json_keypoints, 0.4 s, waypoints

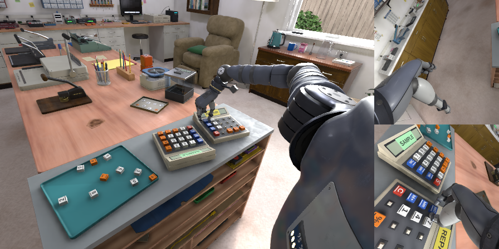R 293 -676 52, -11 -8 -99, 83 54 -13, 12, tips 15 28 124, 16 66 125, 7 45 63, -10 43 56, -22 42 51. L 504 197 294, 0 0 -100, -100 0 0, 96, tips 15 12 123, 21 -106 124, 4 -106 125, -13 -107 122, -28 -104 102. Base. Camera 255 123 534, 13 -83 -55, -98 -19 6
{"right": {"points": [306.2, -666.7, 171.1, 279.5, -684.4, 54.4, 306.2, -667.2, 50.1], "thumb": [15.0, 28.4, 124.3], "index": [15.6, 65.7, 125.5], "middle": [6.7, 45.1, 62.6], "ring": [-10.1, 43.3, 55.7], "little": [-22.0, 42.1, 50.9]}, "left": {"points": [503.8, 197.0, 413.6, 445.7, 197.0, 293.6, 561.7, 196.9, 293.5], "thumb": [15.1, 12.0, 123.1], "index": [21.1, -105.7, 124.2], "middle": [4.0, -106.2, 125.3], "ring": [-12.5, -106.9, 121.5], "little": [-28.1, -104.4, 102.2]}, "base": [0.0, 0.0, 0.000]}

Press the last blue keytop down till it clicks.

{"right": {"points": [302.1, -674.4, 184.0, 289.6, -682.8, 62.9, 326.7, -658.8, 65.5], "thumb": [15.0, 15.7, 124.2], "index": [15.4, 77.6, 125.5], "middle": [6.7, 42.9, 69.9], "ring": [-10.0, 41.1, 61.9], "little": [-22.0, 41.0, 55.1]}, "left": {"points": [504.2, 197.0, 414.1, 446.1, 197.0, 294.1, 562.1, 196.9, 294.1]}, "base": [0.1, 0.0, 0.000]}
